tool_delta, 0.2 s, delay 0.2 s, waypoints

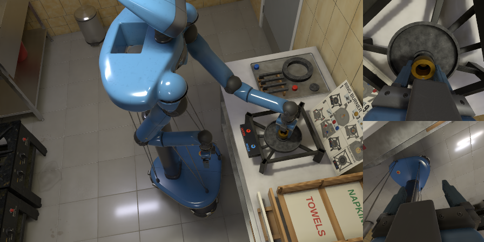R -55 1643 820, 0 100 0, -13 0 -99, 94. L 367 1603 930, 0 100 0, -84 0 55, 57. Base. Camera 1716, -10 83 54, 99 12 0

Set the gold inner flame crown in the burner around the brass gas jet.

R500500500 L501501514500500499490 B499500500
